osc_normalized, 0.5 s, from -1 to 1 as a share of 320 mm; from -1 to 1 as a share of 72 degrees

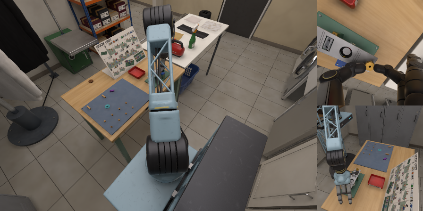R 564 -697 83, 5 -9 -99, 45 -89 11, 18, tips 0 -23 158, 30 107 171, 0 19 160, -30 94 176. Base. Camera -16 144 863, 36 -47 -81, -80 -60 0

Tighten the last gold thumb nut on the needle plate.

[-0.005, -0.003, 0.000, -0.002, -0.005, -0.656, 0.96, 0.000, 0.000, 0.000, 0.000, 0.000, 0.000, 0.000, 0.000, 0.000, 0.000, 0.000, 0.000, 0.000, 0.000, 0.000]
